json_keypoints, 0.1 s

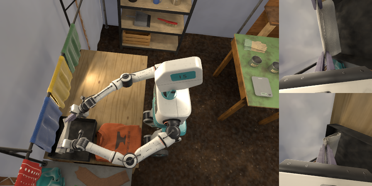R 774 101 972, 72 29 -63, -67 7 -74, 7. L 792 284 972, 74 -8 -67, -67 7 -74, 8. Base. Camera 327 543 2304, -6 -45 -89, -100 1 6
{"right": {"points": [686.9, 66.2, 1047.3, 783.0, 99.6, 982.1, 764.7, 101.5, 961.9]}, "left": {"points": [703.9, 293.6, 1052.9, 783.1, 285.4, 962.0, 801.8, 283.4, 982.8]}, "base": [0.0, 0.0, 0.000]}

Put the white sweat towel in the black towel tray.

{"right": {"points": [683.4, 66.2, 1039.4, 778.4, 98.3, 972.1, 760.2, 100.2, 952.7]}, "left": {"points": [700.5, 291.1, 1044.5, 778.6, 283.4, 952.7, 796.6, 281.4, 972.0]}, "base": [-0.1, 0.0, 0.000]}
